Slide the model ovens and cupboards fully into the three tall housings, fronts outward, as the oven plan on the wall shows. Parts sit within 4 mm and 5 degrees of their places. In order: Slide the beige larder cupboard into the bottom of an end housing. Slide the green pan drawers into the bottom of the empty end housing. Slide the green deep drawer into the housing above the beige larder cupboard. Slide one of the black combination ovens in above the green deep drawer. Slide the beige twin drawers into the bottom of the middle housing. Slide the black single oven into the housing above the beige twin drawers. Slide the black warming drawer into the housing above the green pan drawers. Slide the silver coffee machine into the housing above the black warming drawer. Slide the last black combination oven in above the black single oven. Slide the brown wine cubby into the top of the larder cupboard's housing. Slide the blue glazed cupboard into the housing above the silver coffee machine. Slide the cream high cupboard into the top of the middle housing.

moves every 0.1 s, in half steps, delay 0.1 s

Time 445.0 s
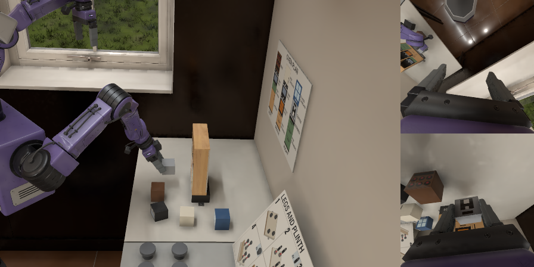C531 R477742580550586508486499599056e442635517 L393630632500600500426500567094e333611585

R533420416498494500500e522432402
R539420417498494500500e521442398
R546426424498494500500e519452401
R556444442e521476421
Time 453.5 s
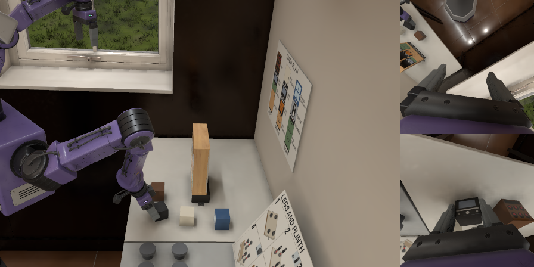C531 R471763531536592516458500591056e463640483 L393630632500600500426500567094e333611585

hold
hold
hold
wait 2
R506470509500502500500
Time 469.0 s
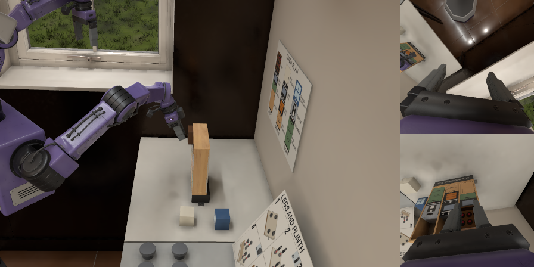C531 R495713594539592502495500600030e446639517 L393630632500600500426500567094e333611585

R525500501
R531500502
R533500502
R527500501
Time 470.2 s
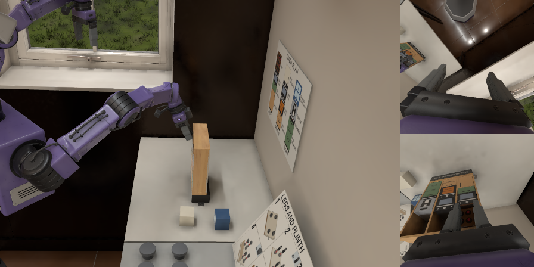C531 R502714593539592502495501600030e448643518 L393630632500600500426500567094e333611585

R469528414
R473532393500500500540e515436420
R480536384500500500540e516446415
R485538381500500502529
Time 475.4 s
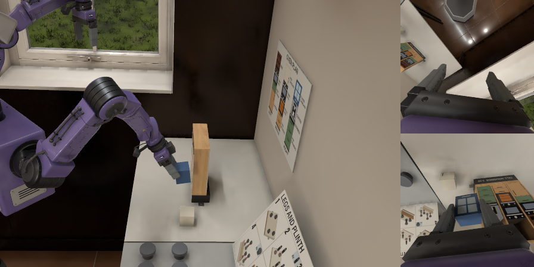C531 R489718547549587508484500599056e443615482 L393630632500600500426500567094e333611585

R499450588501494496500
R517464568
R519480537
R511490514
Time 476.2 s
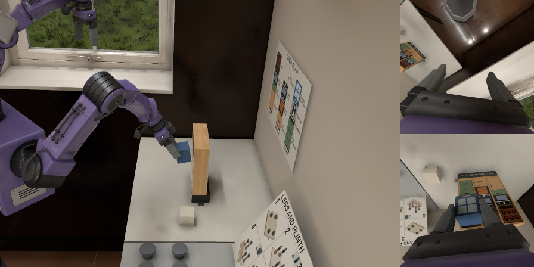C531 R490710560550586510482500598056e442616489 L393630632500600500426500567094e333611585

R518500501e513510495
R524502499498502502500
R520502498499506506500
R518498501500510508500
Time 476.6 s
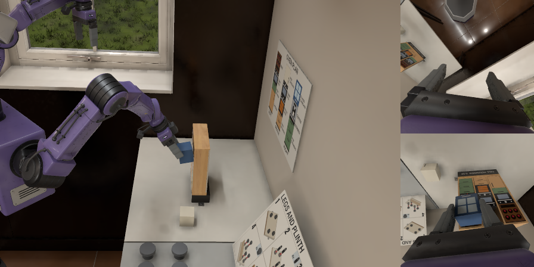C531 R494711561549587509483500598056e445618488 L393630632500600500426500567094e333611585

R519496504498512511500
R532492508499516515500
R543492510498518519500
R540494509499514515500
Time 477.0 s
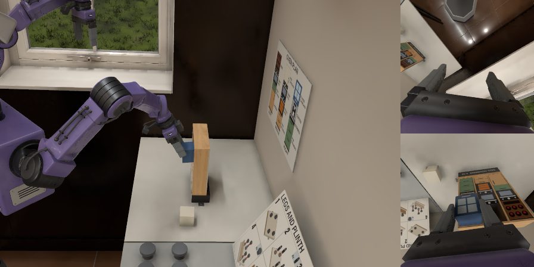C531 R498710562542591503492500600056e448622490 L393630632500600500426500567094e333611585

R531496504
R516498501
hold
hold
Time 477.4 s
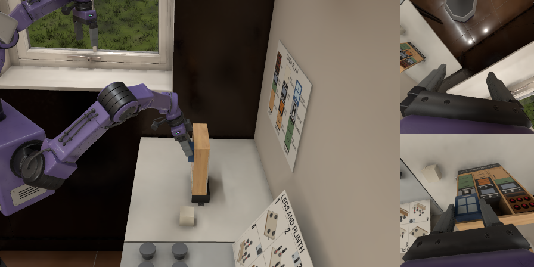C531 R503709563539592502495500600056e450624491 L393630632500600500426500567094e333611585

hold
hold
R500500500500500500515
hold
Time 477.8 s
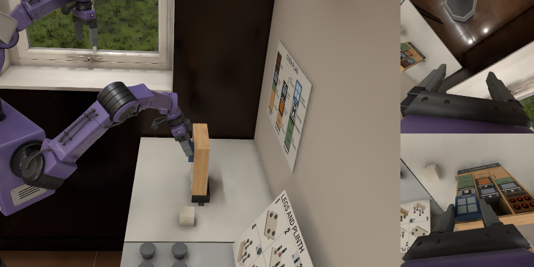C531 R503709563539592502495500600060e450624492 L393630632500600500426500567094e333611585

hold
hold
R488504500
R465514499
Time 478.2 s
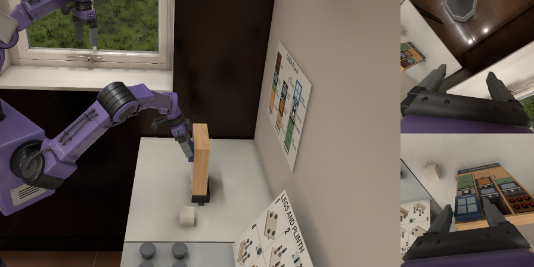C531 R502709563539592502495500600071e450624492 L393630632500600500426500567094e333611585

R457520498
R467522498
R484516499
Re506504497
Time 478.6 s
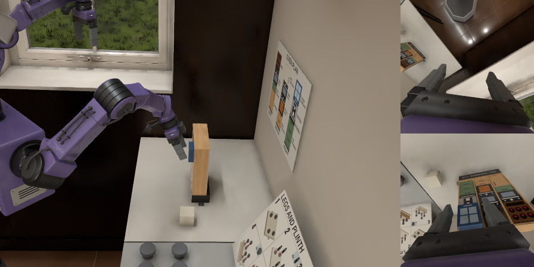C531 R496713562540592502495501600071e448623493 L393630632500600500426500567094e333611585

R500504500
hold
R502500500502500500460
R500498500502500500460
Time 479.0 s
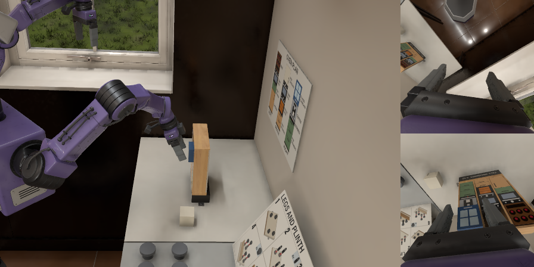C531 R496714563539592502495500600069e449623492 L393630632500600500426500567094e333611585

R498498500500500500460
hold
R500500500
hold
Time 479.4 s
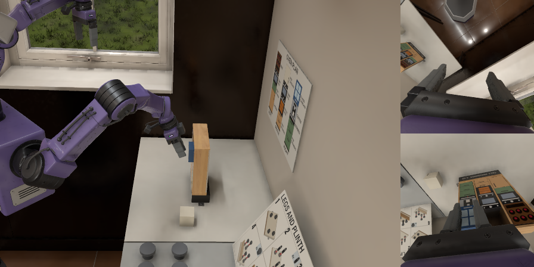C531 R496713563539592502495500600029e449623492 L393630632500600500426500567094e333611585

R508500498
R518500501
R527500501
R533502502
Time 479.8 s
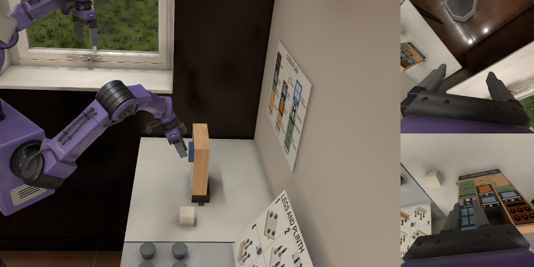C531 R499713563539592502495500600029e450624492 L393630632500600500426500567094e333611585

R531500500
R527500501
R516500501
hold
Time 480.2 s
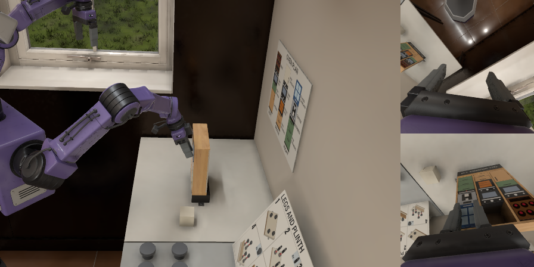C531 R503714563539592502495500600029e452626493 L393630632500600500426500567094e333611585

hold
hold
hold
R478508490
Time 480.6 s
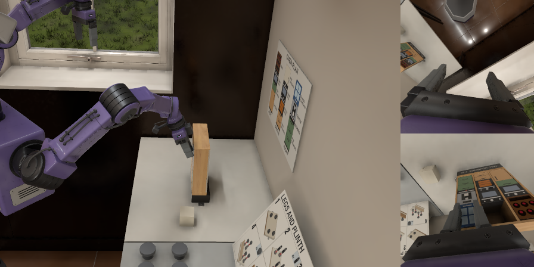C531 R503714563539592502495500600029e452626493 L393630632500600500426500567094e333611585

R455518476502500498500
R444540452501500496500e481472477
R452554432500502492540e483476477
R464568417500502492540
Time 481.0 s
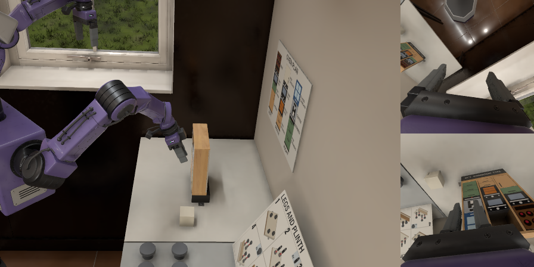C531 R495720556542591502495500600029e449622490 L393630632500600500426500567094e333611585

R473574414500502490540
R479578412500502492517e483488509
R481578414498502490500e487494519
R484580418498502492500e497506525
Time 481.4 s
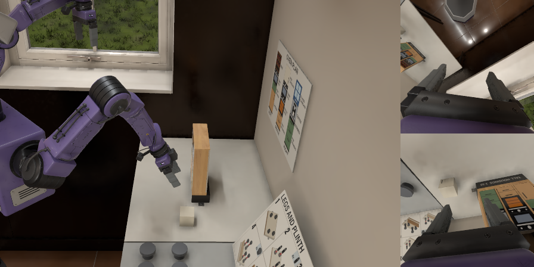C531 R491734540547588502497500600076e446619490 L393630632500600500426500567094e333611585

R489580423499502494500e509518525
R496574438e523528516
R503564455500500498500
R506540477
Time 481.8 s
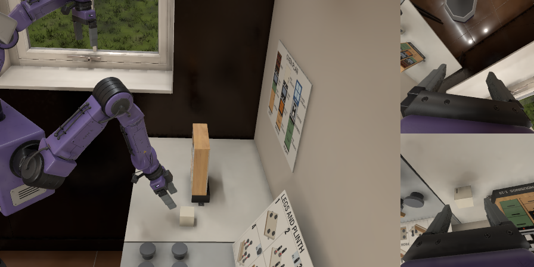C531 R490747528550587501497500600076e449624494 L393630632500600500426500567094e333611585

R504518491
hold
hold
hold
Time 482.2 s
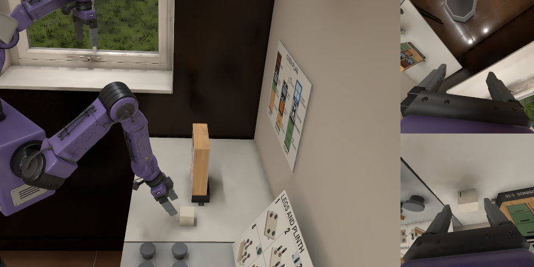C531 R491750527550587501497500600076e450625494 L393630632500600500426500567094e333611585

R510514500
R520532500
R526546499
R527548501
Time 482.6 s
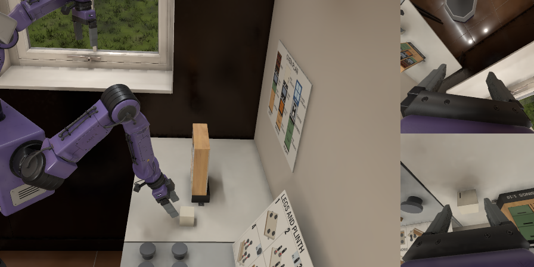C531 R493754527550587501497500600076e453630495 L393630632500600500426500567094e333611585

R525542501
R521536502
R512522500
hold
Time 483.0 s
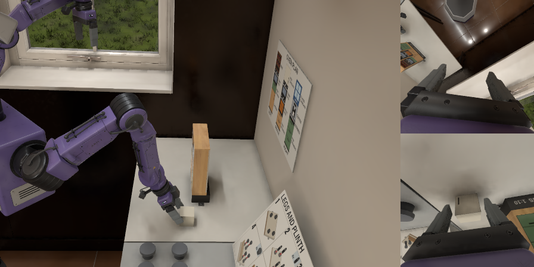C531 R497761527550587501497501600076e457636497 L393630632500600500426500567094e333611585

hold
R500498500502500500460
R500498500502500500460
R500500500500500500460
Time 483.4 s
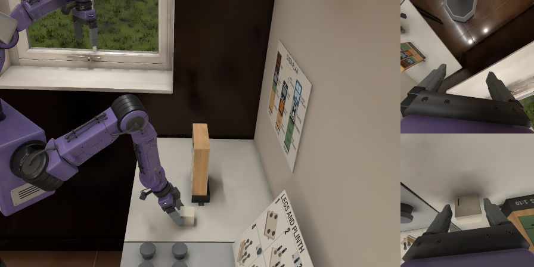C531 R497761527550587502497500600056e458636496 L393630632500600500426500567094e333611585

R500500500500500500490
R500500500500500500490
R500500500500500500490
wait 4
R493474516
R486448531500502498500
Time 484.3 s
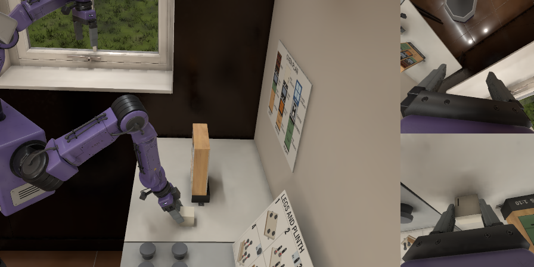C531 R497761527550587502497500600056e457635496 L393630632500600500426500567094e333611585

R476424554
R468418565499502496500
R463418574499502496500
R464420578499502496500e452460515
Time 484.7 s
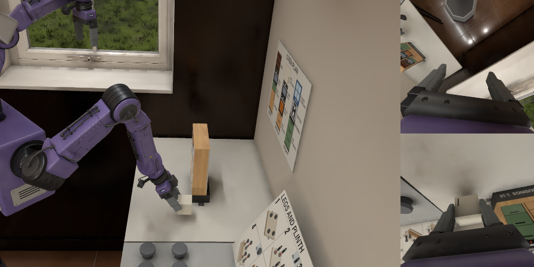C531 R493748537551586501498500600056e447626501 L393630632500600500426500567094e333611585

R467422580499504496500e461468508
R467422580
R467422582501504496500
R469424581501506494500
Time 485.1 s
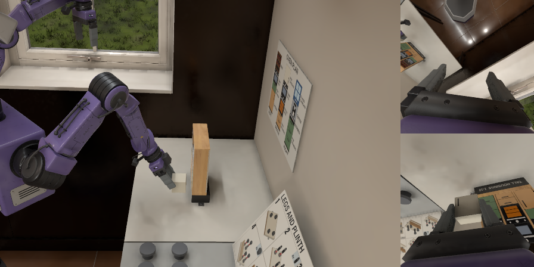C531 R487734551553585499500501600056e440620503 L393630632500600500426500567094e333611585

R478424586500508490500e466492527
R488426588500508488500e472502534
R505428591500508488500e481512536
R519434586500508490500
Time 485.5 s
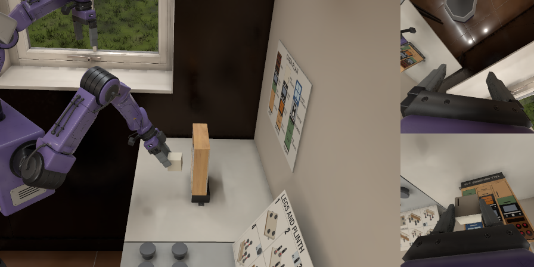C531 R483720567558581497505500600056e434620509 L393630632500600500426500567094e333611585

R532448569501506494500
R538464548501504496500
R529480525
R516492509
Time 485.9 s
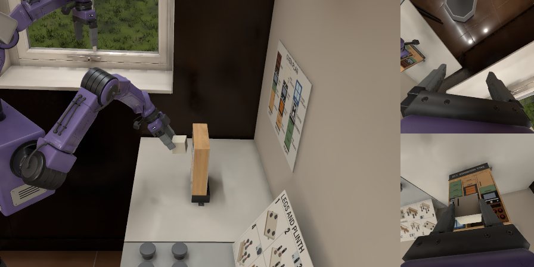C531 R488711579561579494509500600056e434624513 L393630632500600500426500567094e334611585

hold
hold
hold
R508498500500500498500
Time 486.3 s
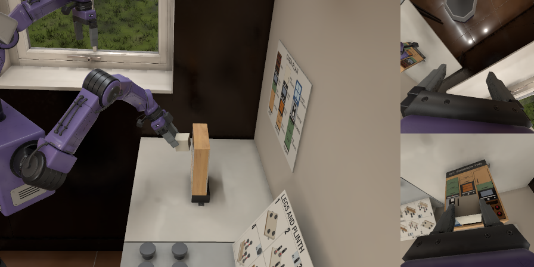C531 R490711579561579495509500600056e434624514 L393630632500600500426500567094e334611585

R517498503
R521500504500496502500
R521500502501494506500
R518498499502490510500
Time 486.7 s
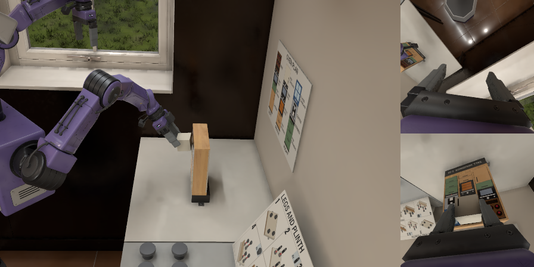C531 R492711580561579495508500600056e437625513 L393630632500600500426500567094e333611585

R520494498500488510500
R527492495501484514500
R535490493499482518500e553514457
R536492495499486515500
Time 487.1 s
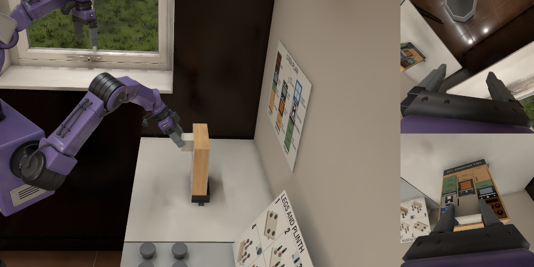C531 R497710579555584500500500600056e443626507 L393630632500600500426500567094e333611585

R532498498
R518500501
hold
hold
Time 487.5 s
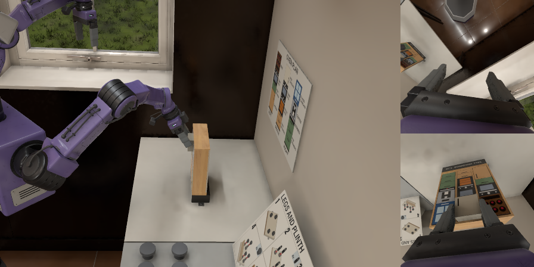C531 R502709579550586502495500600056e447628505 L394630632500600500426500567094e333611585

hold
hold
R502500500500500500516
hold
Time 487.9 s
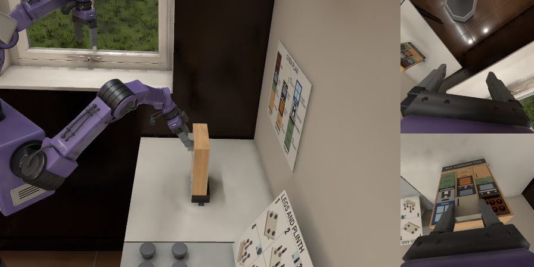C531 R502709579551586502495500600056e447628505 L393630632500600500426500567094e333611585

hold
hold
R496502499
R477506498
